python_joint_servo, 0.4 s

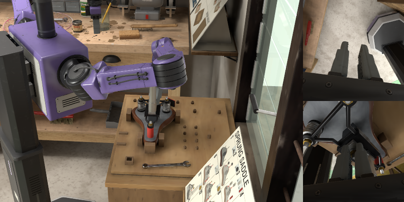R joints 120 53 59 123 79 103 9, 371 -203 939, -23 -8 -97, 34 -94 -1, 12. L joints 151 77 43 118 67 118 -28, 412 347 1036, 0 0 -100, -42 -91 0, 21. Torso joints 723. Base. Camera -404 -1330 1793, 47 70 -53, 83 -56 1
right.servo_j([2.091, 0.930, 1.021, 2.140, 1.377, 1.800, 0.162])
right.gripper.move(0.012)
left.servo_j([2.637, 1.345, 0.746, 2.065, 1.162, 2.063, -0.489])
left.gripper.move(0.021)
torso.move(0.723)
base.move(0.000, 0.000, 0.000)

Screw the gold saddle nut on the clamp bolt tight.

right.servo_j([2.060, 1.028, 1.048, 2.140, 1.408, 1.765, 0.585])
right.gripper.move(0.000)
left.servo_j([2.635, 1.342, 0.746, 2.064, 1.164, 2.061, -0.488])
base.move(0.000, 0.000, 0.001)
